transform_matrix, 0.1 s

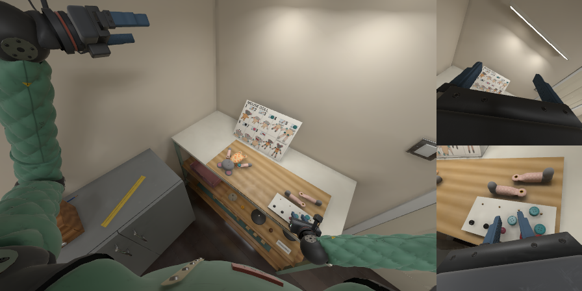R 417 -369 859, 76 -19 -62, -25 -97 0, 34. L 579 246 1558, 76 -64 -7, -58 -73 37, 110. Base. Camera 140 5 1619, 69 5 -72, 7 -100 0
right matrix: 0.601 -0.249 0.759 0.417 -0.156 -0.969 -0.193 -0.369 0.784 -0.002 -0.621 0.859; gripper: 0.034
left matrix: 0.291 -0.575 0.764 0.579 0.244 -0.728 -0.641 0.246 0.925 0.372 -0.072 1.558; gripper: 0.110
base: 0.000 0.000 0.000

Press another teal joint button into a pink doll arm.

right matrix: 0.601 -0.249 0.760 0.419 -0.156 -0.969 -0.194 -0.369 0.784 -0.002 -0.621 0.857
left matrix: 0.290 -0.576 0.764 0.579 0.244 -0.728 -0.641 0.246 0.925 0.372 -0.071 1.558
